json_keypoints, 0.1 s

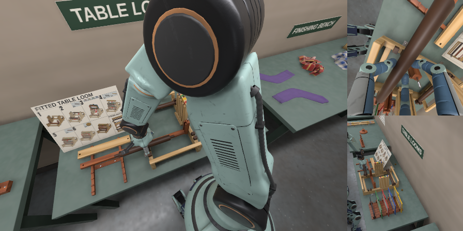R 338 154 166, 12 -2 -99, 98 -17 12, 34, tips 0 -29 147, 20 12 145, -20 12 145. Base. Head -31 54. Camera 35 172 779, 50 -30 -81, -52 -86 0
{"arm": {"points": [323.9, 155.9, 285.5, 311.3, 158.7, 163.2, 364.5, 149.4, 169.6], "thumb": [0.0, -29.3, 147.0], "index": [19.6, 12.0, 145.5], "middle": [-20.2, 11.7, 145.4]}, "base": [0.0, 0.0, 0.000], "head": [-0.545, 0.946]}

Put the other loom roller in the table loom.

{"arm": {"points": [327.4, 110.6, 287.0, 310.8, 113.6, 166.6, 349.3, 106.9, 167.4], "thumb": [0.0, -22.0, 144.7], "index": [19.3, 7.4, 144.5], "middle": [-19.2, 8.2, 144.4]}, "base": [0.0, 0.3, 0.000]}
